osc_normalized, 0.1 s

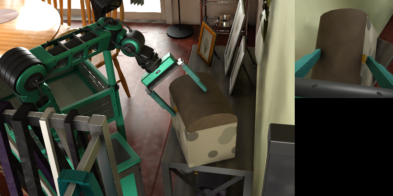R 503 340 200, 49 42 -77, -28 -76 -59, 128. Camera 1350 -248 1047, -70 36 -62, 52 85 -10

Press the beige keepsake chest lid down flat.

[-0.001, 0.001, 0.003, 0.000, 0.000, 0.000, -1.00]
